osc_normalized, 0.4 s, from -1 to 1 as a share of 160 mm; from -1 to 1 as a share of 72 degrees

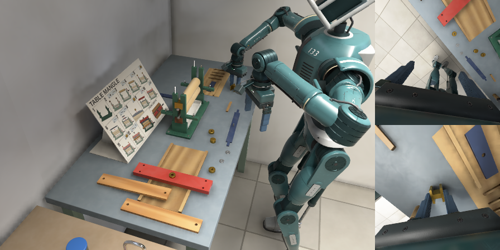R 351 -390 32, 0 0 -100, 77 -63 0, 30. L 337 291 305, 1 0 -100, 34 -94 0, 110. Base. Camera 504 1197 952, 5 -79 -61, -100 -7 0

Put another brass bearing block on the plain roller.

[-0.001, -0.001, 0.070, 0.000, 0.000, 0.000, 0.66, 0.000, 0.000, 0.000, 0.000, 0.000, 0.000, -1.00, 0.000, 0.000, 0.000]
